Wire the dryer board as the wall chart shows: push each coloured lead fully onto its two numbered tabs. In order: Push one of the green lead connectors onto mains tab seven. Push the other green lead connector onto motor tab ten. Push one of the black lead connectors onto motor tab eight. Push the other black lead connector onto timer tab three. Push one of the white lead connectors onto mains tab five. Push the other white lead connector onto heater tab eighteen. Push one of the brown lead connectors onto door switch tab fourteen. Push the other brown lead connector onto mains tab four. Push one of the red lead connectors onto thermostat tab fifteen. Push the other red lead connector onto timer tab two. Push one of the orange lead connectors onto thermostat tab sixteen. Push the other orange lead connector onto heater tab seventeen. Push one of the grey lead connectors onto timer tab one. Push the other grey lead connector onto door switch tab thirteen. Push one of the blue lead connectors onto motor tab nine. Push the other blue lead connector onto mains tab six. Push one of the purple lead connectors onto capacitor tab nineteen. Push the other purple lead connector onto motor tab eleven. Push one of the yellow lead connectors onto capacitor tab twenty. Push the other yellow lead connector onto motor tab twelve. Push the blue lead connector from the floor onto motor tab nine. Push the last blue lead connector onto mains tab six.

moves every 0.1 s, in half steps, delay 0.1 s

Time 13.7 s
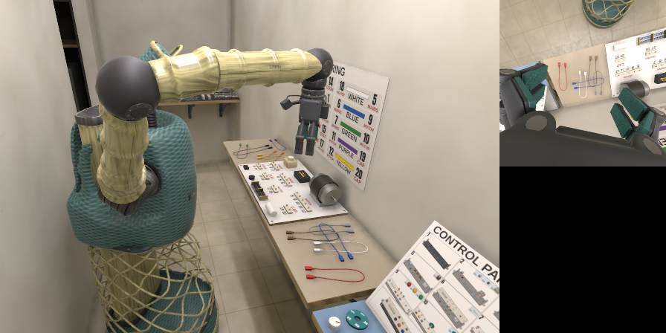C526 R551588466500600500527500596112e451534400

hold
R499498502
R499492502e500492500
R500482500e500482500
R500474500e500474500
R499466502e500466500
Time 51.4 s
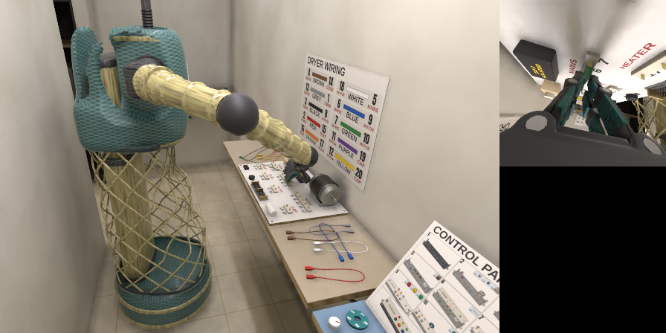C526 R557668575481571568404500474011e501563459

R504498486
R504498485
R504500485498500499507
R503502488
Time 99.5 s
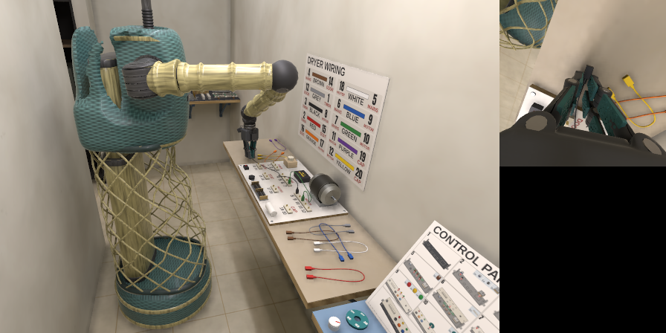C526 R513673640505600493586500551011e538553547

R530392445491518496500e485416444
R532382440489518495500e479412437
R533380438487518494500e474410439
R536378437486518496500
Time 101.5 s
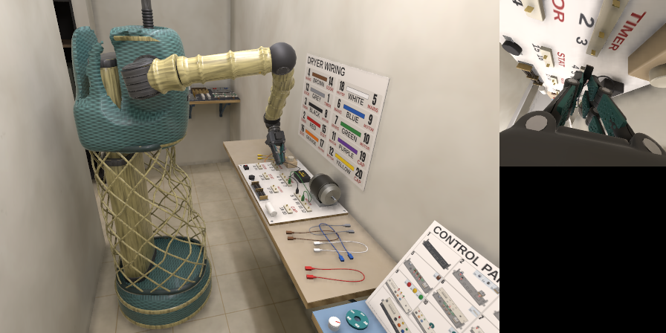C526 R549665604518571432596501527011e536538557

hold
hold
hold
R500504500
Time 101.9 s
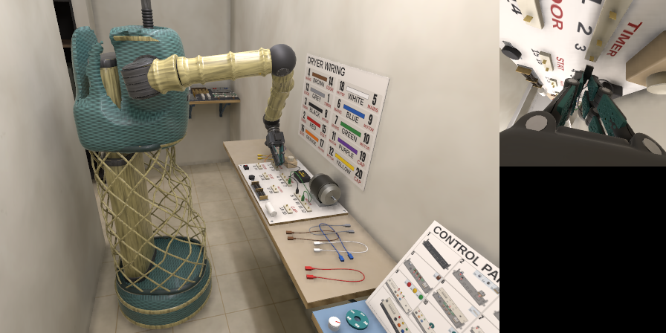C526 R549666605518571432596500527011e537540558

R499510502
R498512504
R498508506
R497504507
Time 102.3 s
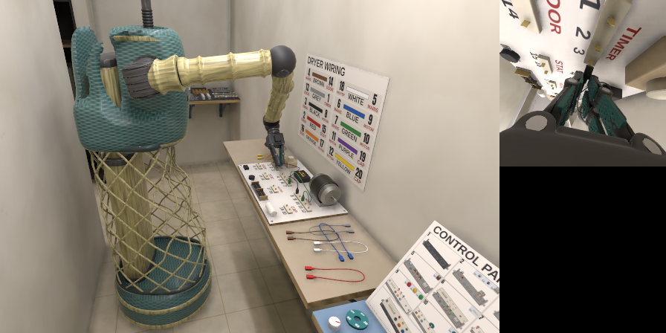C526 R549668605518571432596500527011e537541559

R497502507
R495502511500500500500
R494500515
R493500517
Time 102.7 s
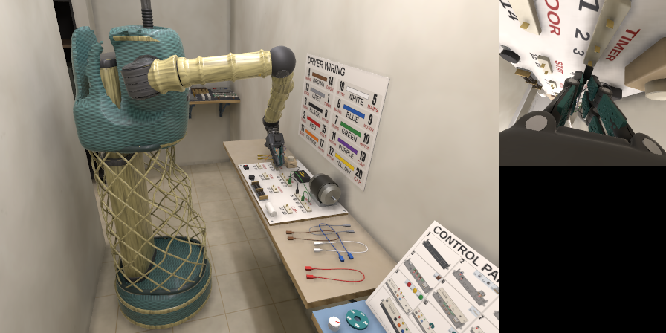C526 R549668606519570432596500526011e537542560

R492500518
R496500515
R496500514
R496502514
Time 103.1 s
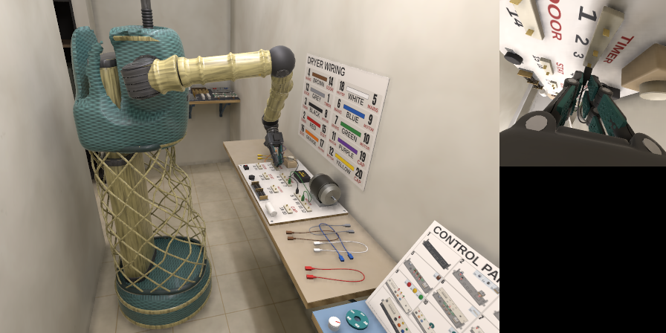C526 R548668608519570431596500526012e537542562

R496502514
hold
hold
hold
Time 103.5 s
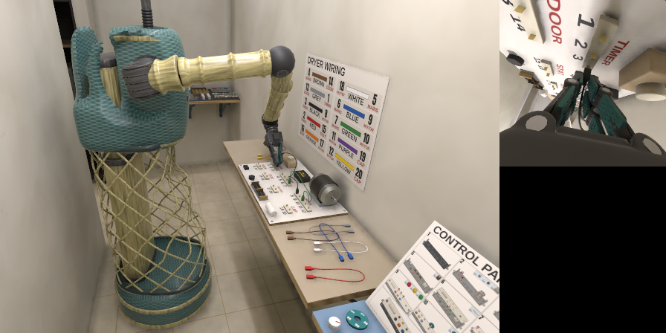C526 R548668609519570431596500526012e537542563

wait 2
R498502504503500499494
R498502504503500499494
R498502504502500501494
hold
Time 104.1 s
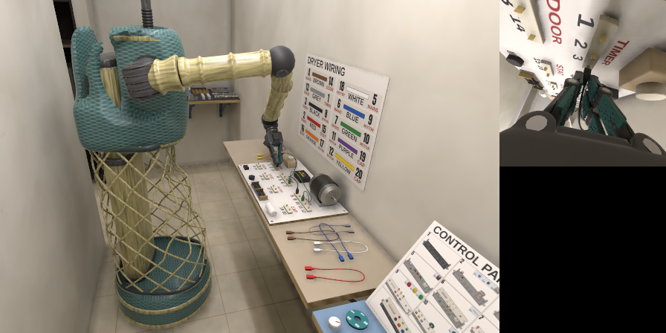C526 R548668609519571432596499526011e537542563

hold
R497502507494500498500
R498502510486500496500
R499506508
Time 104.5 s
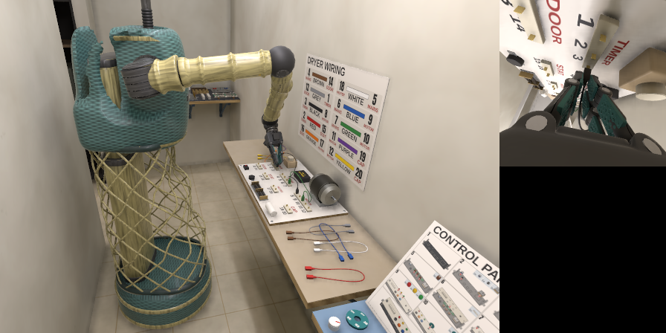C526 R548668609519569430597500526011e536542565

R498510506
R499514502502500501500
R499518502502500501500
R500520500
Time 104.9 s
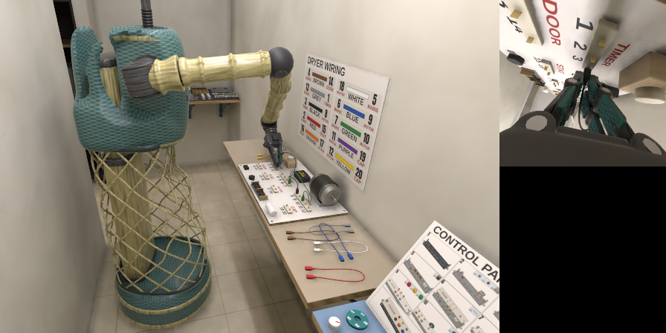C526 R547668610520565427597500526011e536544569

R500520500
R500522500
R501526498
R502502501502500501500
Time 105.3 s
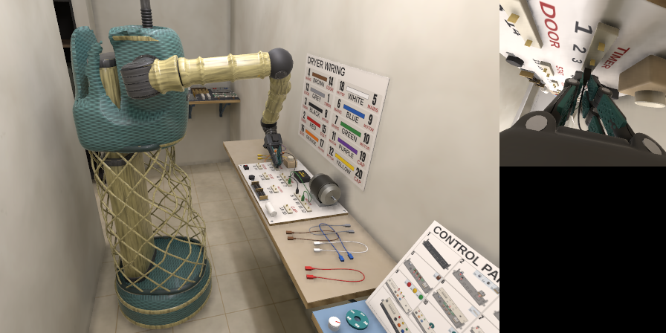C526 R547669610520565426597500526011e536545570

hold
hold
hold
hold
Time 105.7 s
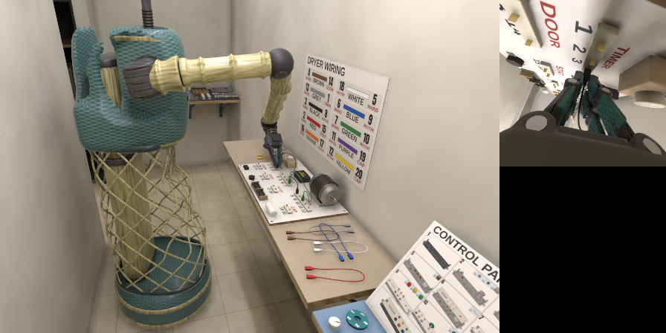C526 R547669610520565427597500526011e536545569

hold
R499500502
hold
hold
R499498502
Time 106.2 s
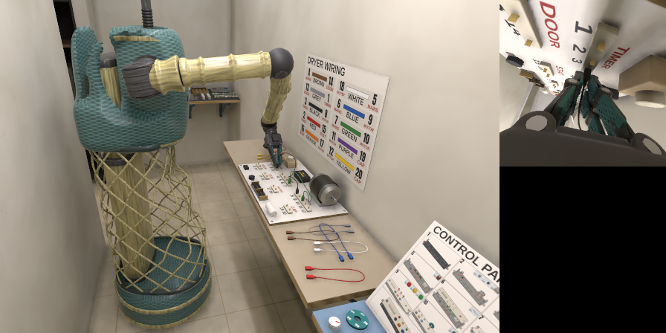C526 R547669610520565427597500526011e536544569

hold
R499496502
hold
hold
R500500500
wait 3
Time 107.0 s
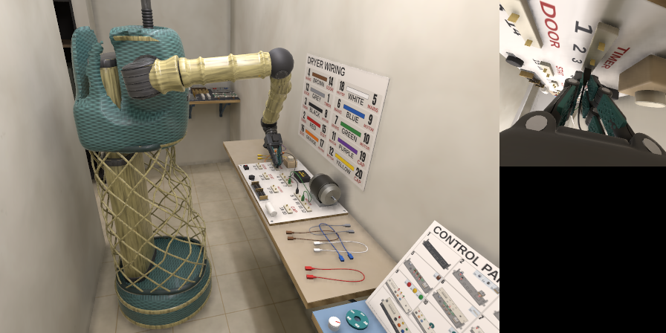C526 R547669610520565427597500526011e536544569

R499500502500500500515
hold
hold
hold
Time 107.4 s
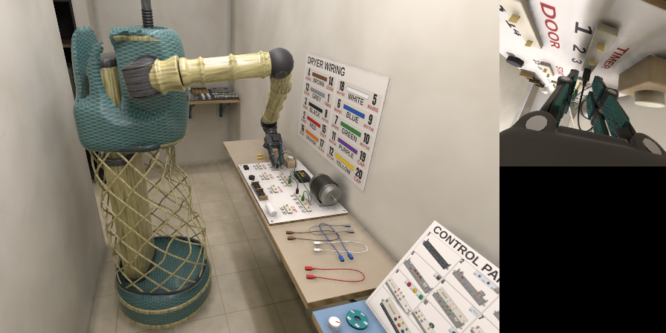C526 R547669610520565427597500526026e536544569

R498494504
R496484514
R493468527504500502500
R487448546514500504500
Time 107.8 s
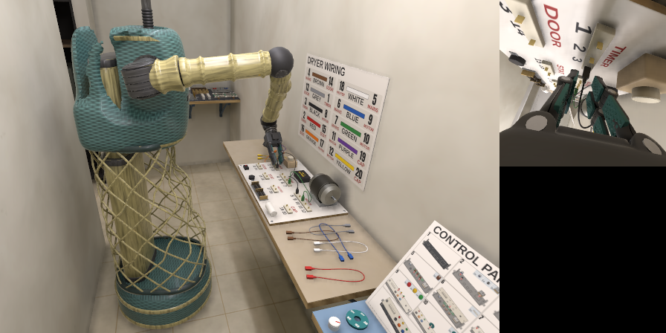C526 R547667612520566427597500526026e536543570

R483434554529500508500
R485432546550500515500
R491438527566498519500e497450351
R501444492571492522500e479422336
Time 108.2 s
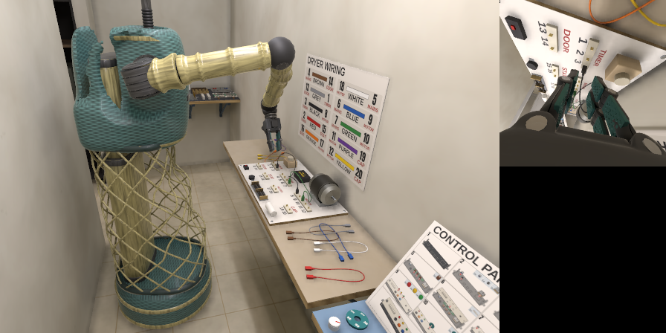C526 R544653623514584448596500526026e535534560

R510456456565484521500e460402344
R519474415541476516500e457428351
R524494382520470509500e462474355
R529508367508470506500
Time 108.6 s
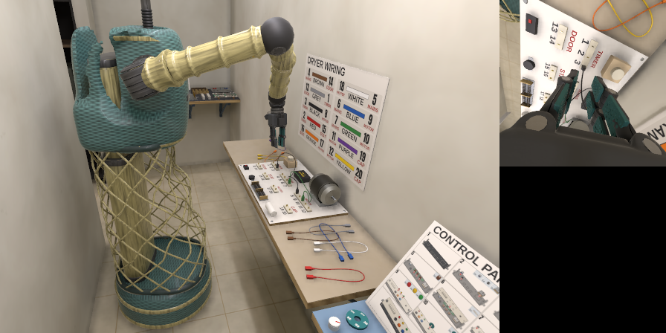C526 R547646610507598484592500540026e529518528

R533512362504470502500
R531510367502468501500
R528508368501468503500
R530508369501468503500
